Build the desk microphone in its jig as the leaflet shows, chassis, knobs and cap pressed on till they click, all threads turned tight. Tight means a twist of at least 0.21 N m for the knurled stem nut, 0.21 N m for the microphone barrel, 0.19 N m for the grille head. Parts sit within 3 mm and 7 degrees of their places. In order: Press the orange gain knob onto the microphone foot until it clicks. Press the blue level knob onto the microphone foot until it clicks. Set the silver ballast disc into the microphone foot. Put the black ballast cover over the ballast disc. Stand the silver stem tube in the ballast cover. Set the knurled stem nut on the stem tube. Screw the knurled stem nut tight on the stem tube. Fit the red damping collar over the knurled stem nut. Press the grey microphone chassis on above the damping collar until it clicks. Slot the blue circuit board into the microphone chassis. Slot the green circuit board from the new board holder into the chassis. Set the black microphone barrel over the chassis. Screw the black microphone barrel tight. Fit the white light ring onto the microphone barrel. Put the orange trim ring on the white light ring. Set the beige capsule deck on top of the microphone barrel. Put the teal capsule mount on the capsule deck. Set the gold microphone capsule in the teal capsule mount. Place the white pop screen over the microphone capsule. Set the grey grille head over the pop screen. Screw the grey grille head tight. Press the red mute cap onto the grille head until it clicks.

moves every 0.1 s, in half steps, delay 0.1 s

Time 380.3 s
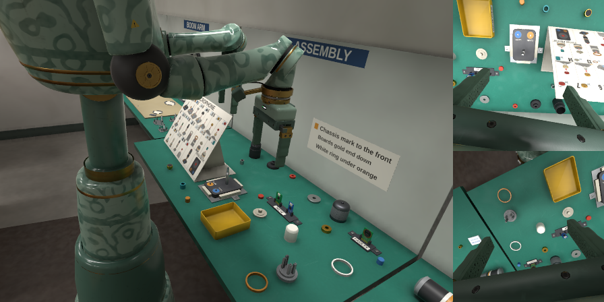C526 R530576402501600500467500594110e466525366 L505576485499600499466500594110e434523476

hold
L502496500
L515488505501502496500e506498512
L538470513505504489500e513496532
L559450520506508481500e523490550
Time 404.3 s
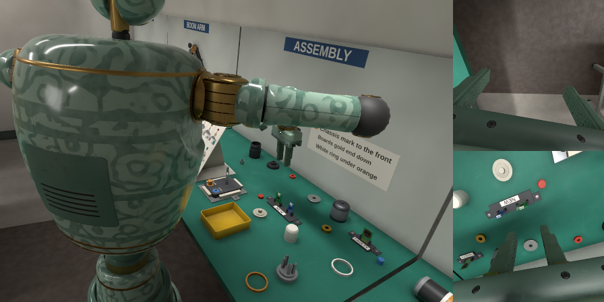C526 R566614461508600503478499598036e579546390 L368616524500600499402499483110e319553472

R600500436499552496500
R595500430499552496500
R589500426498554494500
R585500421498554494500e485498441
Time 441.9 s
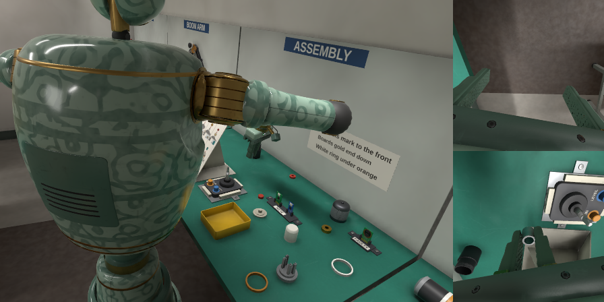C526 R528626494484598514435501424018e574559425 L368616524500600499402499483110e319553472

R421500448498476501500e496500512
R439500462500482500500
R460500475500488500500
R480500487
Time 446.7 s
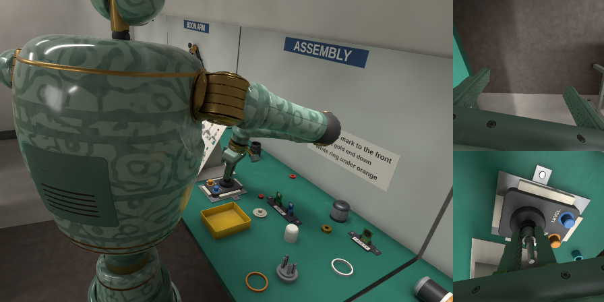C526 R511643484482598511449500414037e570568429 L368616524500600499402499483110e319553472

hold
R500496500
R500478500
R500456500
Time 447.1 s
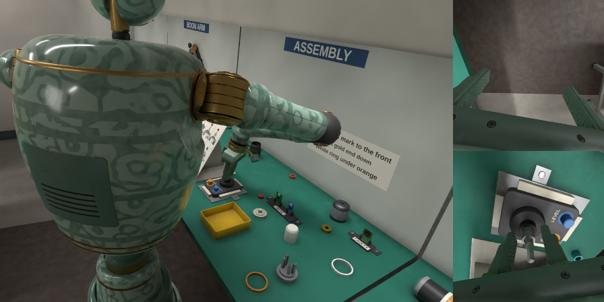C526 R511641484482598511449500414037e571567429 L368616524500600499402499483110e319553472

R499436498
R501422497
R507418495
R517426489499502498513
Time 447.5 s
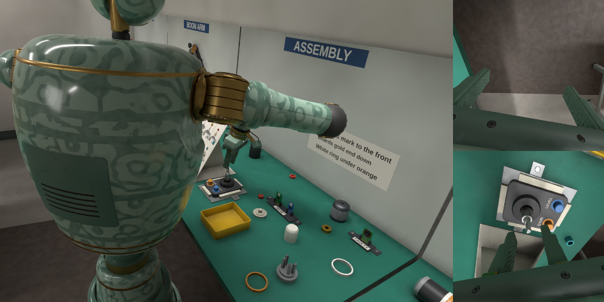C526 R512625483482598511449501414037e573559427 L368616524500600499402499483110e319553472

R545456471497508497500
R577488454496512495500
R594506443496516495500
R598512439496516495500
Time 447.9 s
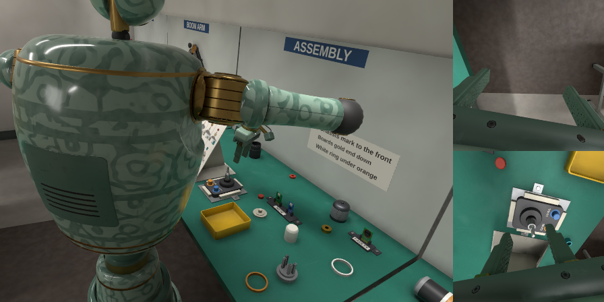C526 R526620474486598511442500419050e578554412 L368616524500600499402499483110e319553472

R598510439496516495500
R598510439495518493500
R598510439495518493500
R598508439495516493500
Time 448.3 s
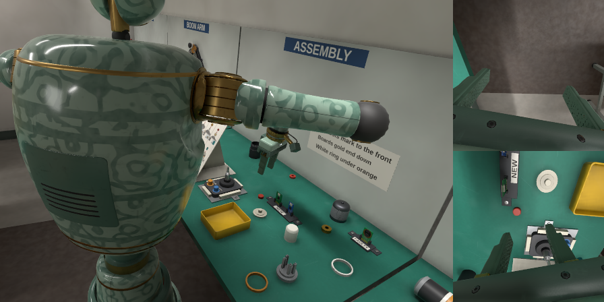C526 R551623459491599509431501428050e579548391 L368616524500600499402499483110e319553472

R597506442496514495500
R597508440496514495500
R595524441495516493500
R590540445493516494500
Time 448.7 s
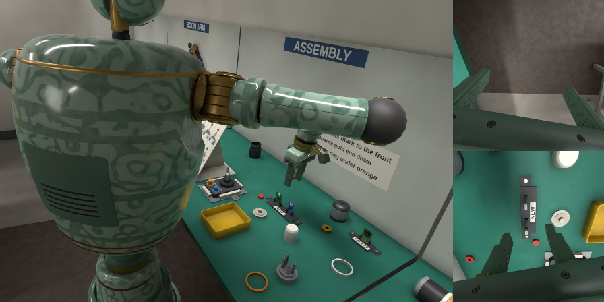C526 R569626447495600507424501435050e576543377 L368616524500600499402499483110e319553472

R585554449494518496500e496502484
R579564451494518496500e500506494
R571566457496516495500e503510507
R562564460496514495500
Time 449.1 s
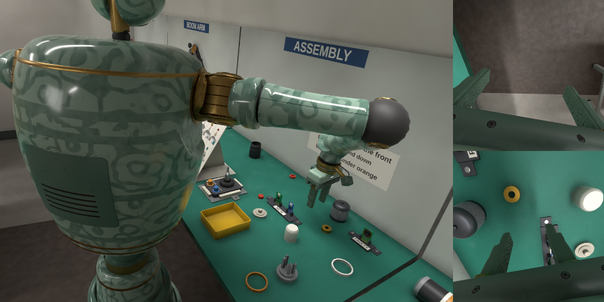C526 R586639436498600503416500445050e576544376 L368616524500600499402499483110e319553472

R548552470496512495500
R531534481497508497500
R515518490
hold
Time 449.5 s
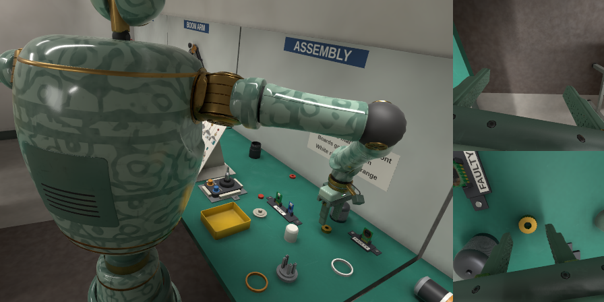C526 R594648431500600501413500451050e577546379 L368616524500600499402499483110e319553472

hold
hold
R498516501
R498534501
R498538501
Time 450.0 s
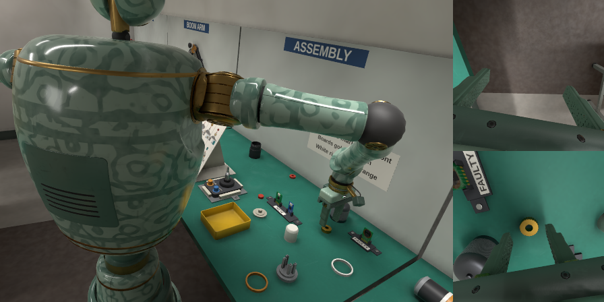C526 R594652431500600501413500451050e577547381 L368616524500600499402499483110e319553472

R500532500
R500520500
R500506500499500498469
hold
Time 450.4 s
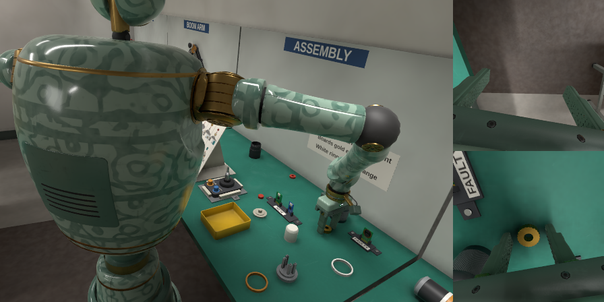C526 R594656432500600501413500451050e578549384 L368616524500600499402499483110e319553472

hold
hold
R500494500
R498478501
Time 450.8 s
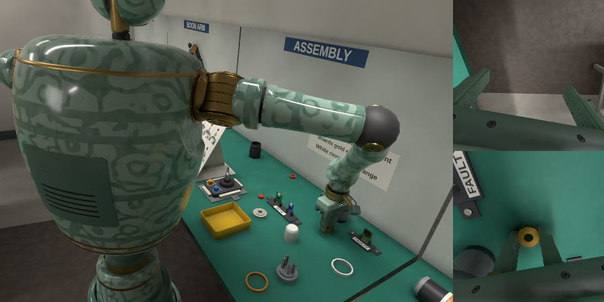C526 R594656432501600500413501451029e578549383 L368616524500600499402499483110e319553472

R494458502500498500500
R482448509501484502500
R470444516501468502500
R455434527500452500500
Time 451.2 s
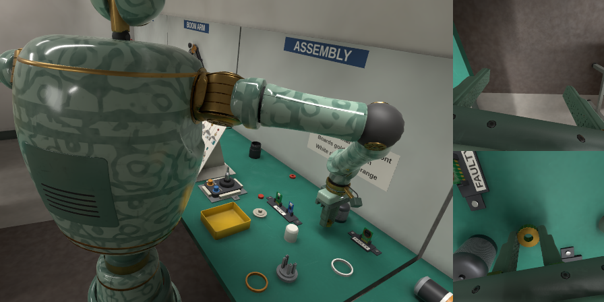C526 R590645434501600501420501440029e577545378 L368616524500600499402499483110e319553472

R441424535500440500500
R432422540500432500500
R427428544498428501500
R422440548498428501500
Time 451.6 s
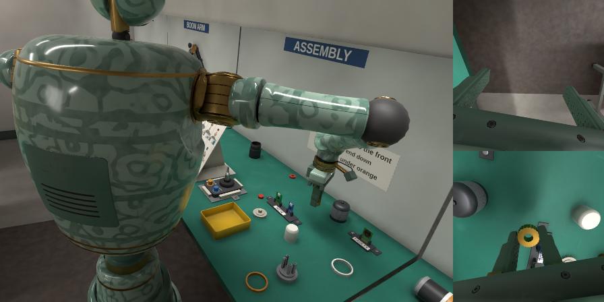C526 R578631441501600501452502412029e576543377 L368616524500600499402499483110e319553472

R416456553498430501500
R406476557501432502500
R403492558501432502500
R401498559500432500500e509528591
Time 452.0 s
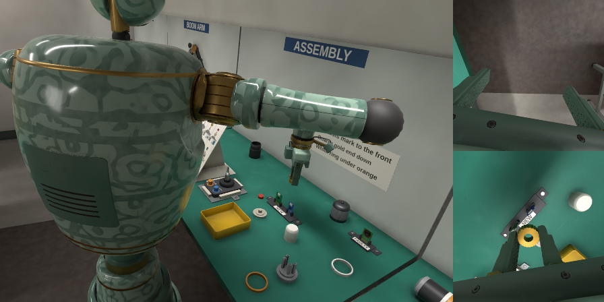C526 R557623455501600501510501400029e579548389 L368616524499600499402499483110e319553473

R403500558500434500500
R403500560500434500500
R401506559499434503500
R403510558501432502500
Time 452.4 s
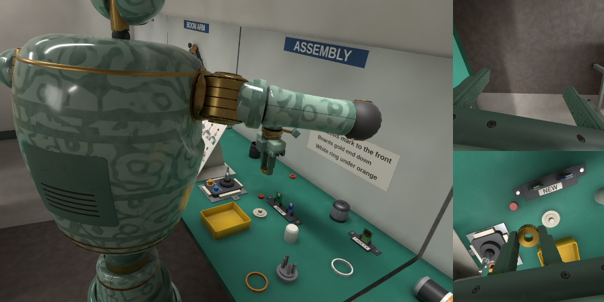C526 R538623467501600500552500415029e578554412 L368616524499600499402499483110e319552472

R406514557500434500500
R411514553500438500500
R424514546501446502500e460520583
R442512534501460502500
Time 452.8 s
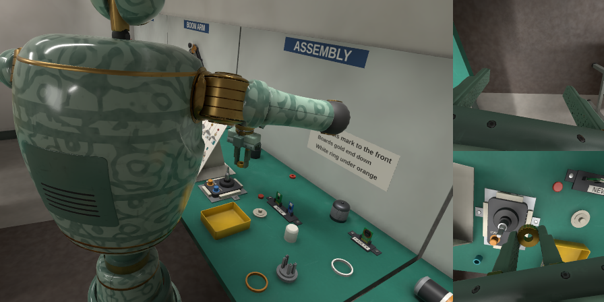C526 R518626479501600500586499450029e570561434 L368616524499600499402499483110e319553473

R464508523503474501500
R482502509503488501500
hold
R499500498500500500500
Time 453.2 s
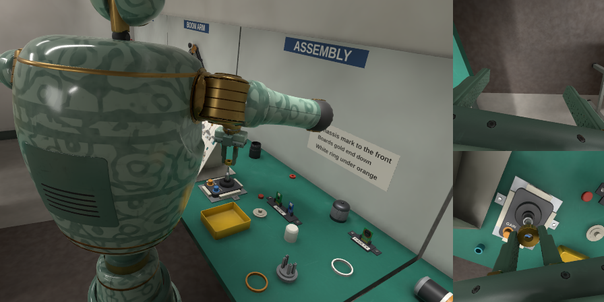C526 R511628484500600501594500465029e567562439 L368616524500600499402499483110e319553472

R500500500
hold
R502502499
R502506499
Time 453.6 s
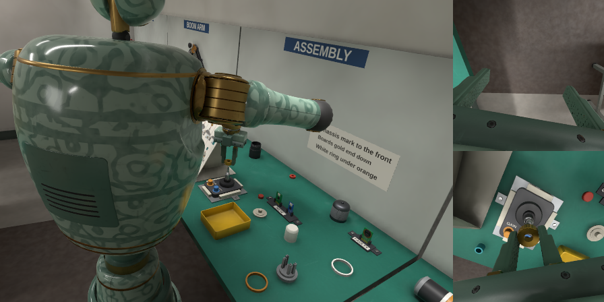C526 R511628484501600501594500465029e567562439 L368616524500600499402499483110e319553472

R502510499
R502510499
R500510500
R500508500
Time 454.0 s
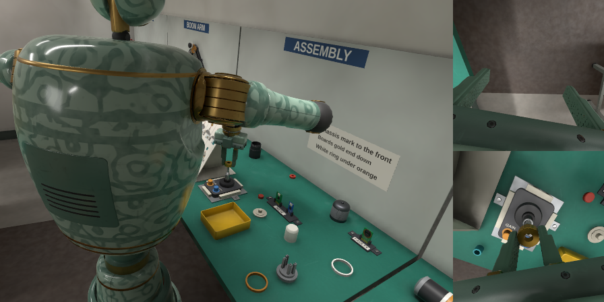C526 R512630484501600501594500465029e567564439 L368616524500600499402499483110e319553472

R500508500
R499510498
R499510498
R502510499
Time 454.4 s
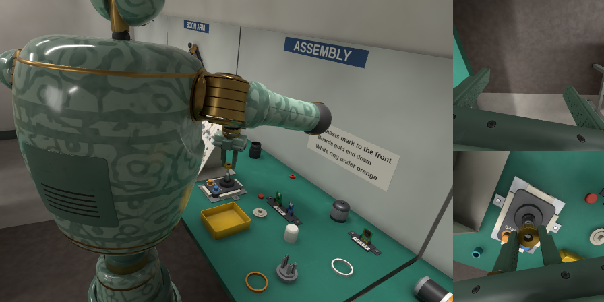C526 R511633484501600501594500465029e566565439 L368616524500600499402499483110e319553472

R502510499
R499510498
R499510498
R500510500
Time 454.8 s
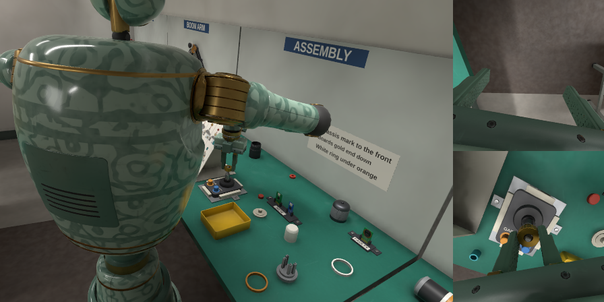C526 R512635484501600501594500465029e566566438 L368616524500600499402499483110e319553472

R500510500
R500508500
R500508500
R499508498
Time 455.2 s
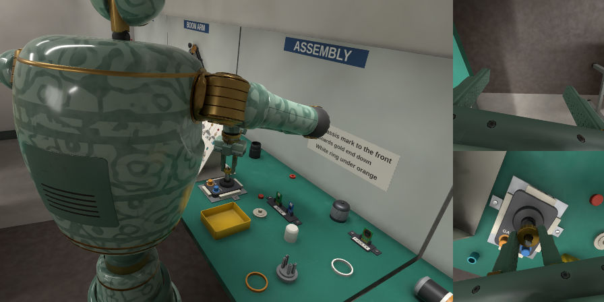C526 R512638484501600501594500465029e566567438 L368616524500600499402499483110e319553472

R500506500
R500498500
hold
hold
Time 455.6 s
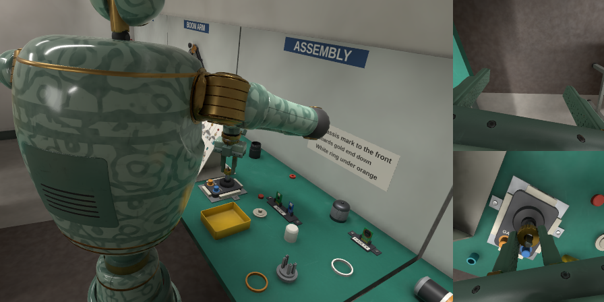C526 R512638484500600501594500465029e566568438 L368616524500600499402499483110e319553472

hold
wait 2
R500498500500508500500
R500498500500522500500
R500498500500554500500
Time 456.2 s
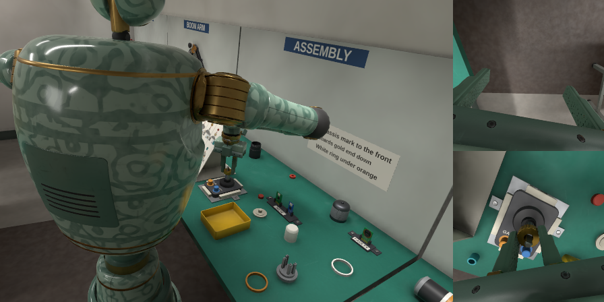C526 R512638484500600501591500458029e566568438 L368616524500600499402499483110e319553472

R500498500500588500500
R500498500500604500500
R500498500500606500500
R500498500500606500500
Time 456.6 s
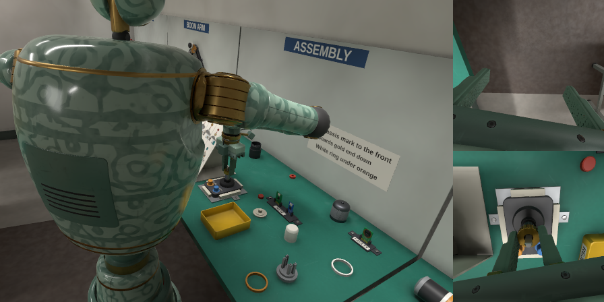C526 R512638484500600501539501408029e566567439 L368616524500600499402499483110e319553472

R500498500500606500500
R500498500500606500500
R500498500500606500500
R500498500500606500500
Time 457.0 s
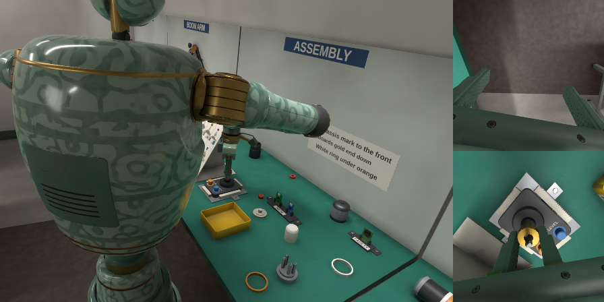C526 R512638484500600501471501404029e566566439 L368616524500600499402499483110e319553472

R500498500500606500500
R500498500500606500500
R500498500500606500500
R500498500502606499500
